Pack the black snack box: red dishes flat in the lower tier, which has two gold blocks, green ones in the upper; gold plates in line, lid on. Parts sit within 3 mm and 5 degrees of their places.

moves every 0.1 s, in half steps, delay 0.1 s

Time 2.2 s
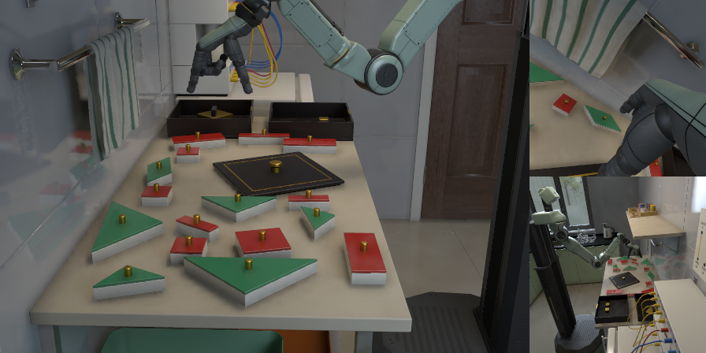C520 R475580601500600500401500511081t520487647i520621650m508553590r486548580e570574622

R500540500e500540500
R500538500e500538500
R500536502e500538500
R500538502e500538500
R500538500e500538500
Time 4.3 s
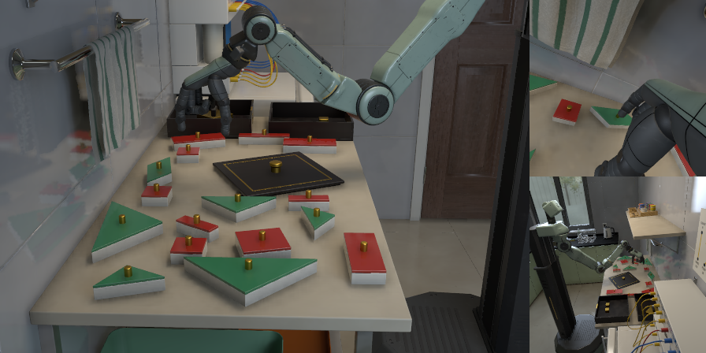C520 R465600592496599488407500537060t520502649i520608650m508553590r486548580e565591617

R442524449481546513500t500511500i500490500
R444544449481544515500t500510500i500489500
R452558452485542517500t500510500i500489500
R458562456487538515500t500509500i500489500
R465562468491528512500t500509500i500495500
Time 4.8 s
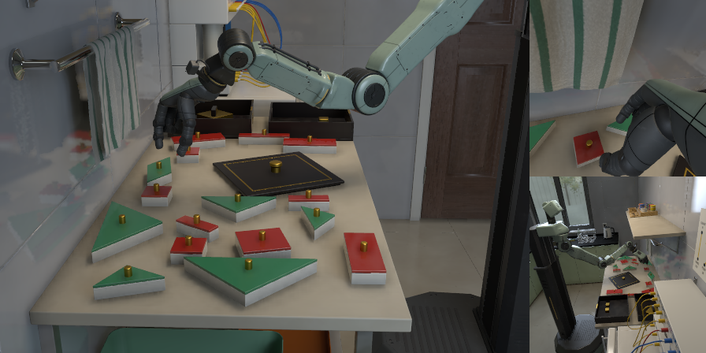C520 R448609578476594477431500572035t520518649i520592650m508553590r486548580e560582607

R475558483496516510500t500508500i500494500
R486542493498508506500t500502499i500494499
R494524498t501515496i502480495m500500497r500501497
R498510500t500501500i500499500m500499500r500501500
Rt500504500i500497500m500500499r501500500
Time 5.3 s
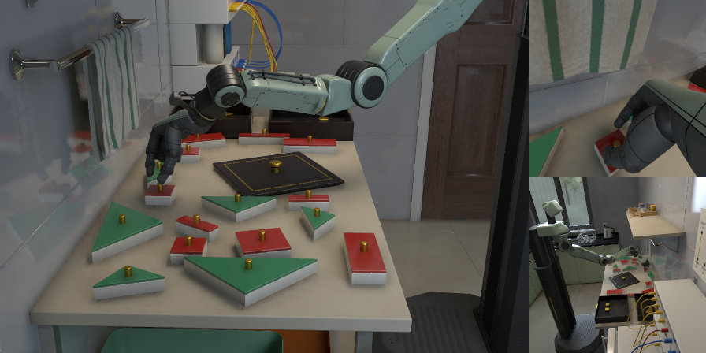C520 R442621573467591477442500582016t520530648i521578649m508553589r486548579e558578603

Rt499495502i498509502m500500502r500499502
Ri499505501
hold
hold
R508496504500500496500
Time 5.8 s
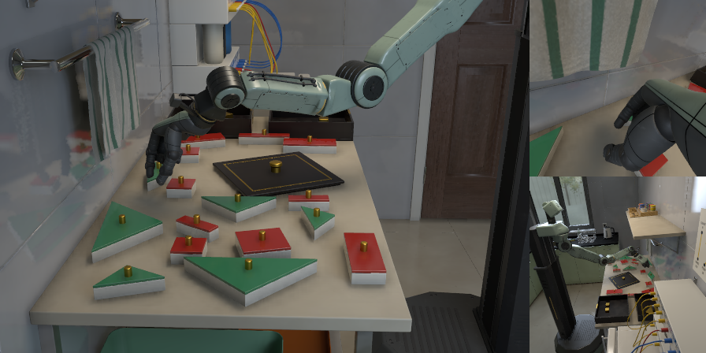C520 R442622573467591477442500581018t519530649i520582650m508552590r487548580e558578603

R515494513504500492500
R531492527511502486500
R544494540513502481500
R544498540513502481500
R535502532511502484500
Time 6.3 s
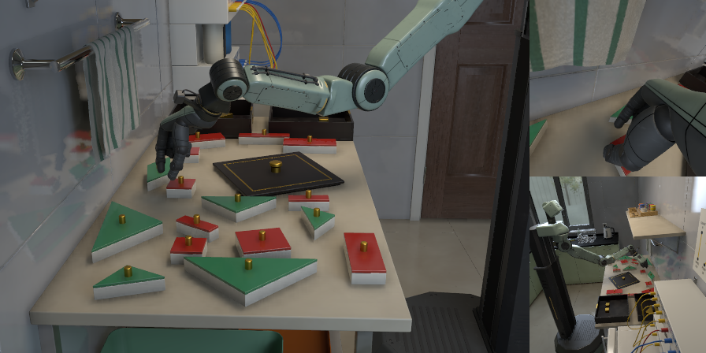C520 R449620579476595483443500582019t519530649i520583650m508552590r486548580e559580605

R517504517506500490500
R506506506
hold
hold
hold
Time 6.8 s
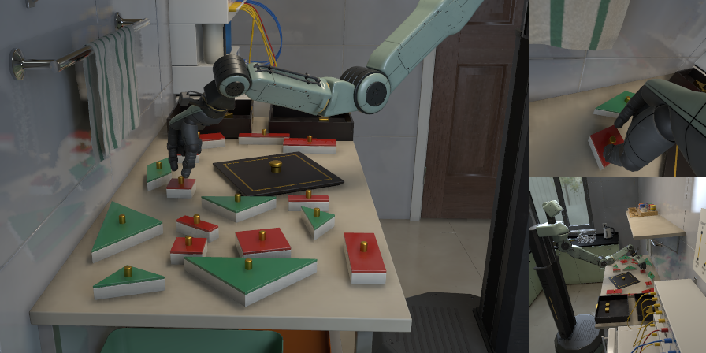C520 R454621583483598488443500582019t519530649i520583650m508552590r486548580e560582606

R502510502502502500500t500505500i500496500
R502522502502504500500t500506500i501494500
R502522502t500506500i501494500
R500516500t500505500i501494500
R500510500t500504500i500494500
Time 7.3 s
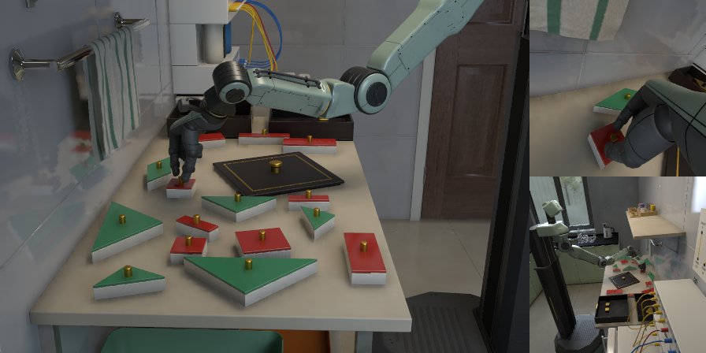C520 R454625584483598489445499583011t519535649i521577650m508552590r486548580e560582606

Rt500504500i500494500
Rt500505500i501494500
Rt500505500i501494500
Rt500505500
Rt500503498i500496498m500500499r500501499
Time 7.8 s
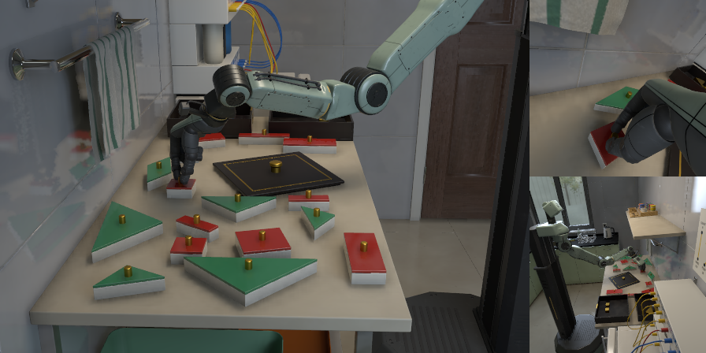C520 R454626584483598489445499583001t520541649i522570651m508552590r486548580e561582606

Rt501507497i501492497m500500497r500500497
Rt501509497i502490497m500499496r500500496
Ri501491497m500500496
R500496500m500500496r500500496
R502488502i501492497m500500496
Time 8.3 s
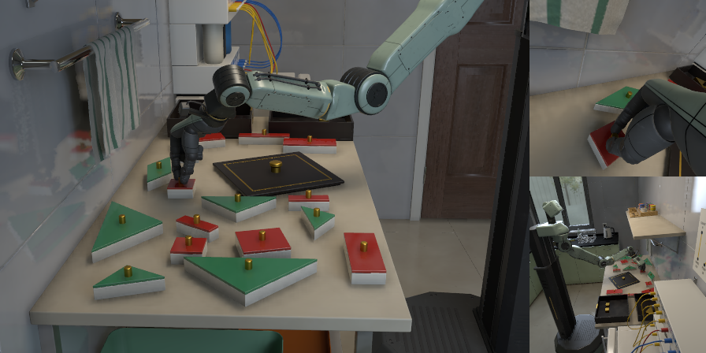C520 R454626584483598489445499583000t519541649i522568650m508552586r487548576e561582606

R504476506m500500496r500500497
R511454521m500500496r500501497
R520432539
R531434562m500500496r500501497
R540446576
